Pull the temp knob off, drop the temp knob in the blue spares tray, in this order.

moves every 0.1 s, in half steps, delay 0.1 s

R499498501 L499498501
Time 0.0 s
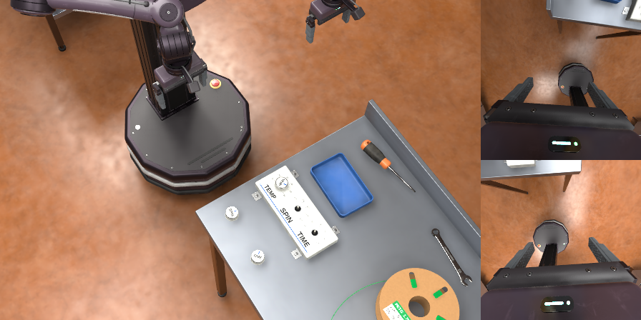C565 R458860467500600500417500445110e384778483 L554863519500600500417500445110e551781594

B503498498
B510492492
B519484484
R495504491 B528476476
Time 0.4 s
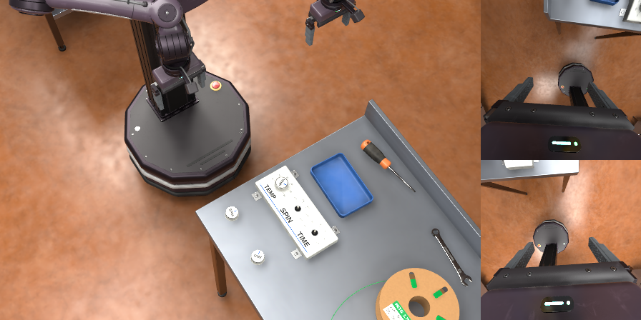C565 R456859463499600499415499447110e382777479 L553863513500600499415499447110e551781586

L492500488 B535470470
B540465465
B543463463
B543463462
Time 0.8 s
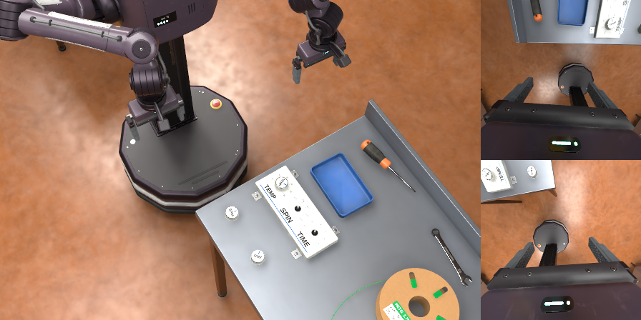C565 R440860437500600500410500456110e368778462 L541863476500600501410500456110e548781551

B542464463
B539466466
B533471471
B526478477
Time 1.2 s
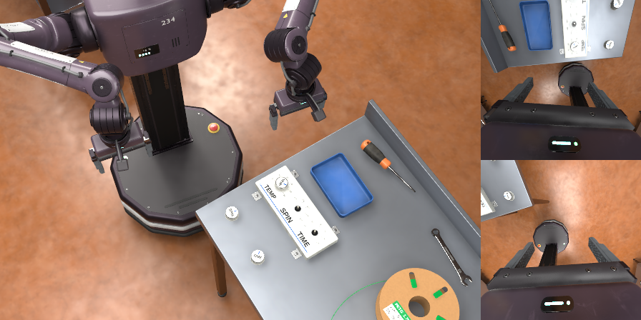C565 R421860415500600500406500466110e353778448 L526863444500600501406500466110e541781518

B518485485
B508493493
hold
hold
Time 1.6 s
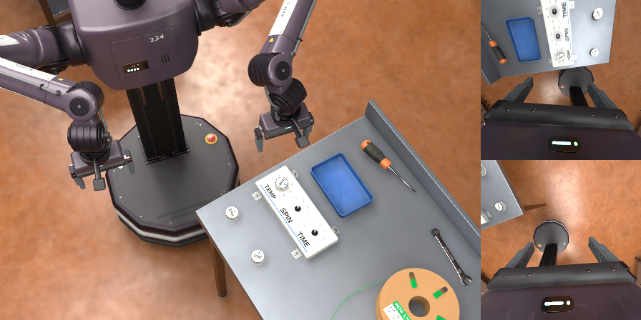C565 R416860410500600500405500469110e348777445 L522863435500600500405500469110e539781509

hold
hold
hold
hold
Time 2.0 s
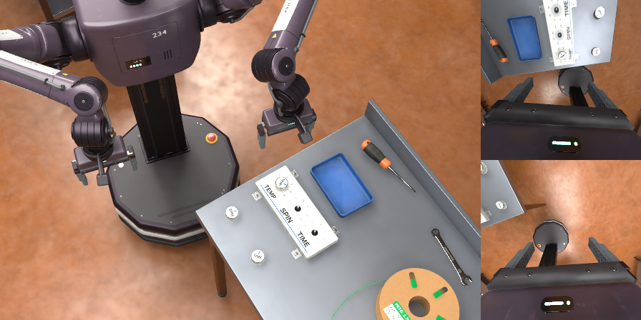C565 R416860410500600500405500469110e349778445 L522863436500600500405500468110e539781509

hold
hold
hold
L500524500
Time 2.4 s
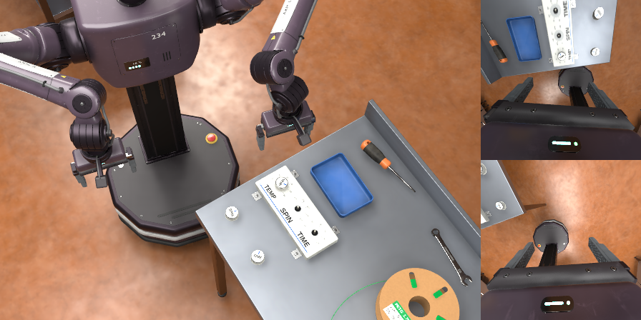C565 R416860410500600500405500469110e349778445 L522863436500600500405500469110e539781509

L499552493
L499572490
L499584493
L499590496e527550464
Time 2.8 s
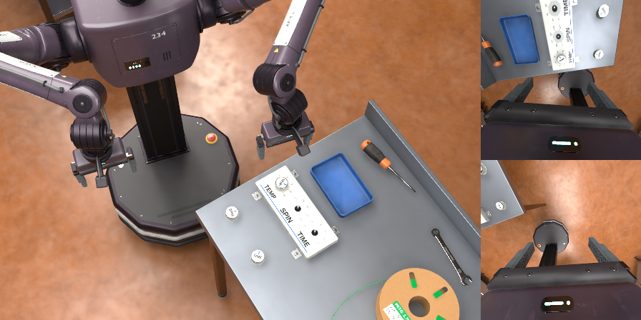C565 R416860410500600500405500469110e349778445 L522878434500600501405500468110e542786504

L500588497e527554464
L500580500
L497568500
L497552500
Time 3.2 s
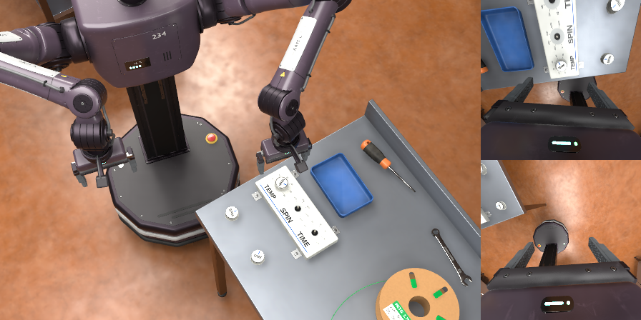C565 R416860410500600500405500469110e349778445 L522896433500600501405500468110e546795497

L499538501
L499520501
hold
hold
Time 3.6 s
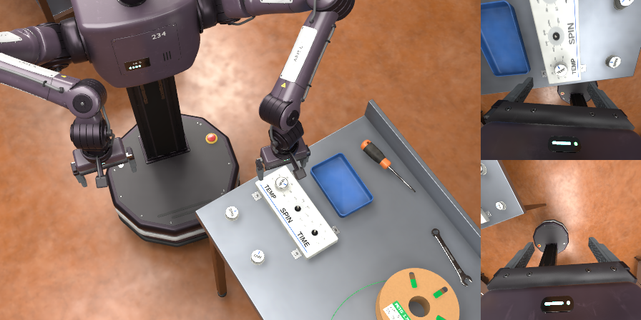C565 R416860410500600500405500469110e349778445 L522902433500600500405500469110e546797495

hold
hold
hold
L498498504
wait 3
L500518497500500500460
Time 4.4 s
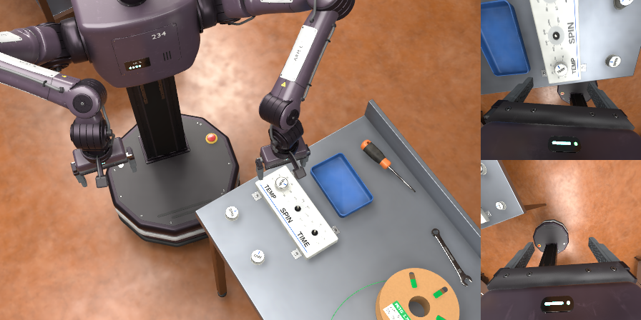C565 R416860410500600500405500469110e349778445 L522902433500600500405500469110e546797495

L503540492500500500460
L503560492500500500460
L503568494
L501556499497500500460
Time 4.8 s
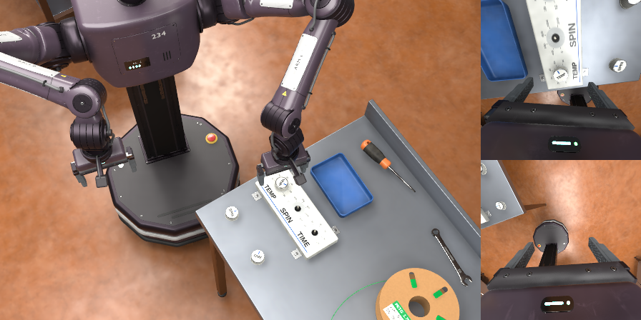C565 R416860410500600500405500469110e349778445 L523912431500600501405500469096e546803489

L499538501497500500460
L497522503
L500512503
hold
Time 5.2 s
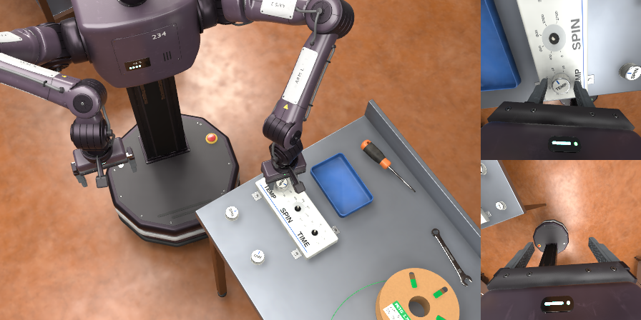C565 R416860410500600500405500469110e349778445 L523920431500600500405500469049e546806487

L499500501
L499498501500500500460
L499498501500500500460
L500498503500500500463
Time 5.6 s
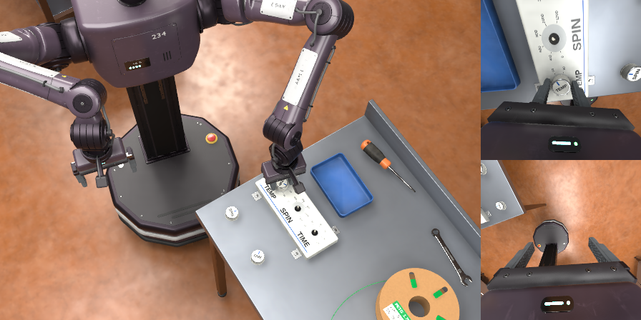C565 R416860410500600500405500469110e349778445 L523921431500600500405500469036e546806487

hold
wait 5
L500494503
L500488503
L500480503
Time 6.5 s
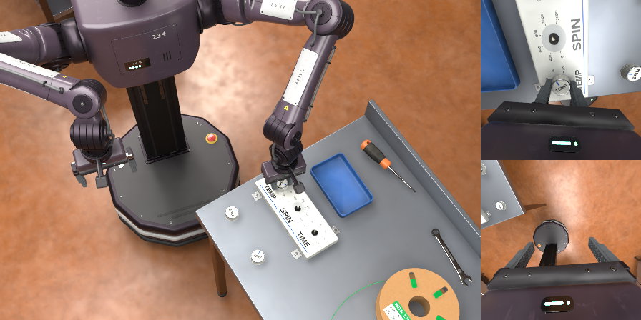C565 R416860410500600500405500469110e349778445 L523921431499600500405499469036e547806487

L500470503
L499460501
L500458503
L497468503
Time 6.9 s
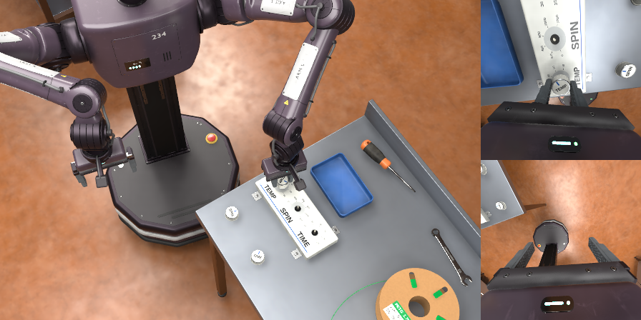C565 R416859411500600500405500469110e349777445 L523914431500600499405500468036e547802490

L500476500
L499486499
L499496501
hold
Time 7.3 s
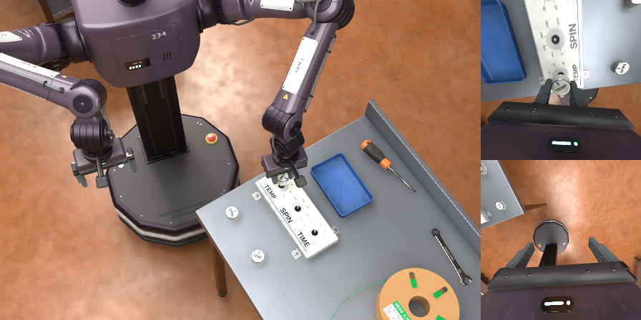C565 R416860410500600500405500469110e349778445 L523911431500600500405500468036e546801491

hold
L525494507
L555490510
L577492513
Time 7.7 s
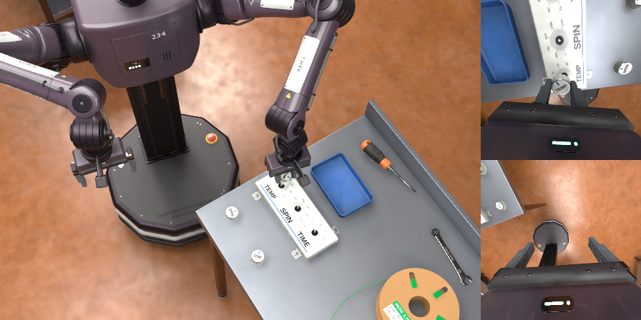C565 R416860410500600500405500469110e349778445 L529910432500600500405500469036e548801494

L588496517
L596502516
L596512516500500497500
L586528514
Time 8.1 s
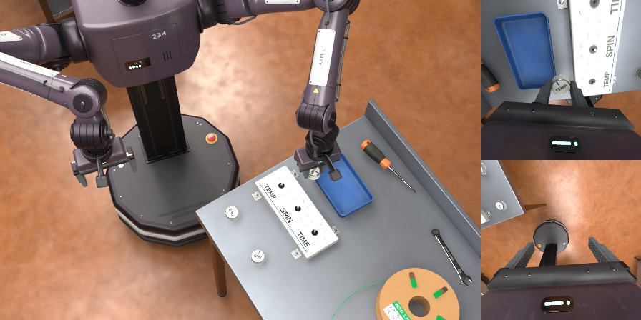C565 R416860410500600500405500469110e349778445 L550911436500600500405500469036e551803501

L572540513
L550546511
L528548507
L513540505
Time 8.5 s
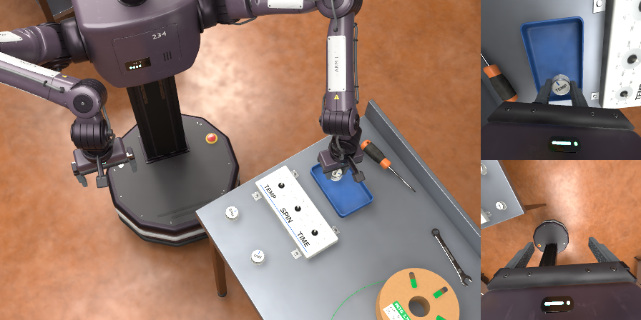C565 R417860410500600500405500469110e349778445 L562921438500600500405500469036e553808500

L504528502
L499518501
L499510501
hold
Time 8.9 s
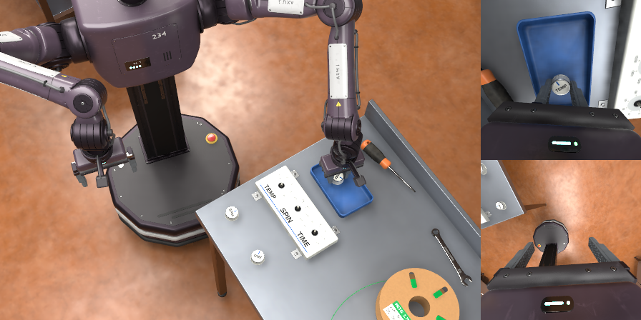C565 R416860410500600500405500469110e349778445 L563927438500600500405500469036e553811498

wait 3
L497498503500500500522
hold
hold
L499498501
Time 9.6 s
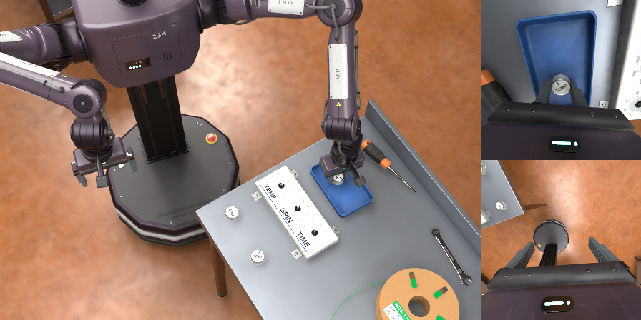C565 R416860410500600500405500469110e349778445 L563927438500600500405500469047e553811498

hold
hold
L497494500
L496478501
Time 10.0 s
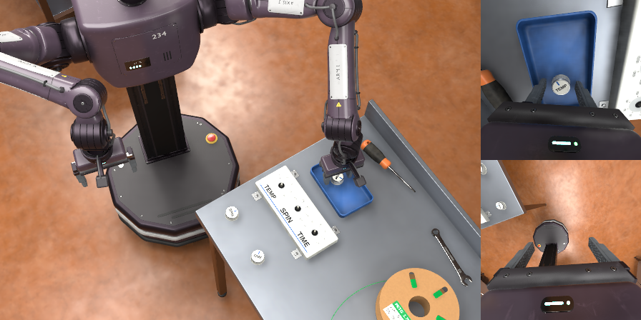C565 R416860410500600500405500469110e349778445 L563926438500600500405500469058e553811498

L496458504500500500540
L494438505500500500540
L488422508500500500540
L478412515500500500540
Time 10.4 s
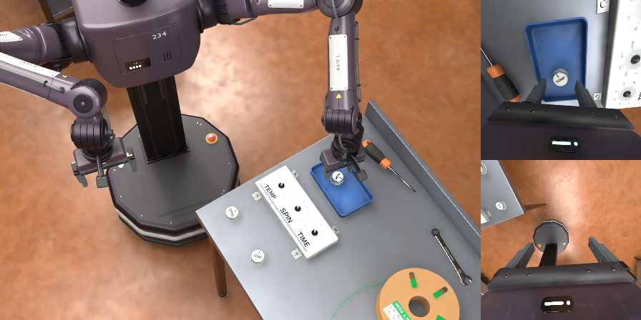C565 R416860410500600500405500469110e349778445 L562914439500600500405500469069e553805504

L469410520500500500540
L466424523500500500527
L468446521
L480472513
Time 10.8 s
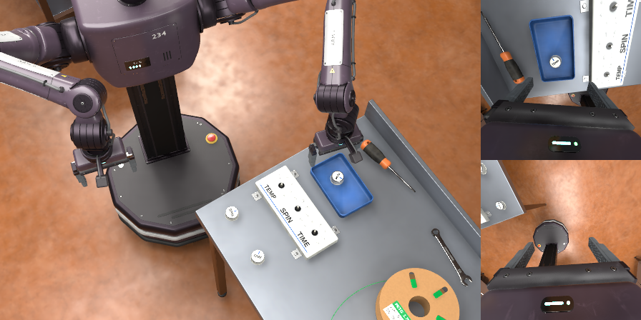C565 R416860410500600500405500469110e349778445 L555897443500600499405500469110e552799513

L491492505
hold
hold
hold
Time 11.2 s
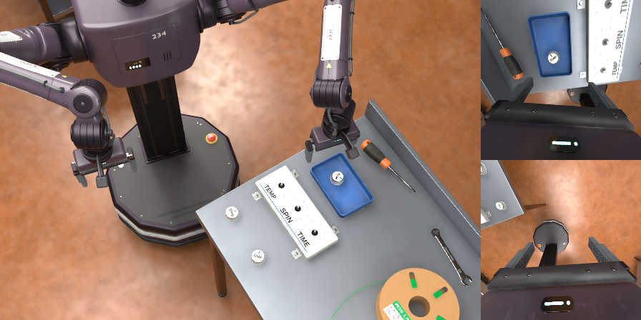C565 R417860410500600500405500469110e349778445 L555897443500600500405500469110e552799513

hold
hold
hold
hold
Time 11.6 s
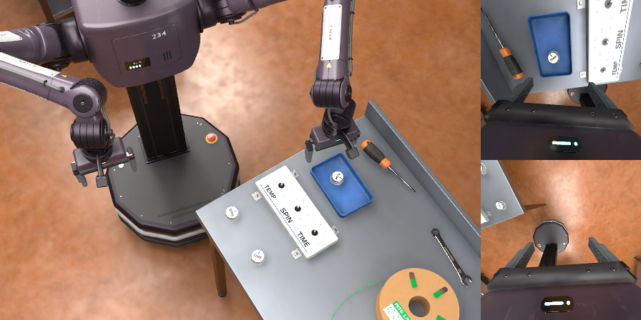C565 R416860410500600500405500469110e349778445 L554897443500600500405500469110e552799514

hold
hold
hold
hold
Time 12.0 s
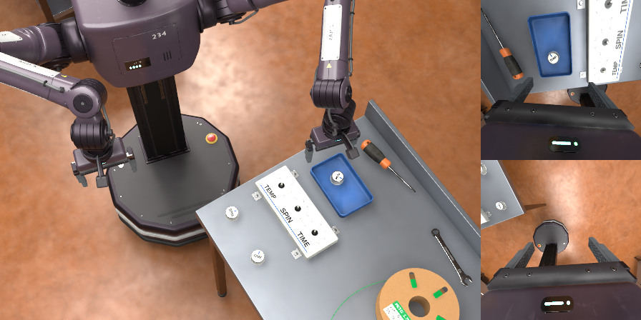C565 R416860410500600500405500469110e349778445 L554897443500600500405500469110e552799513

hold
hold
hold
hold
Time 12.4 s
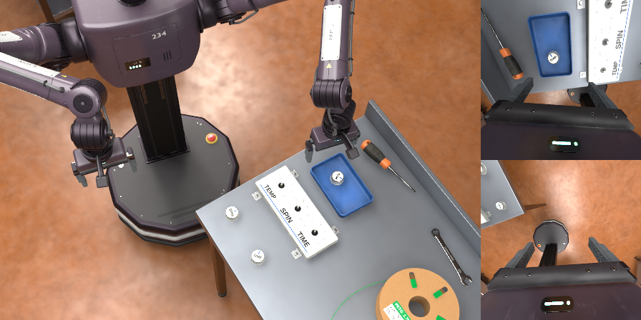C565 R416860410500600500405500469110e349778445 L554897443500600500405500469110e552799513

done
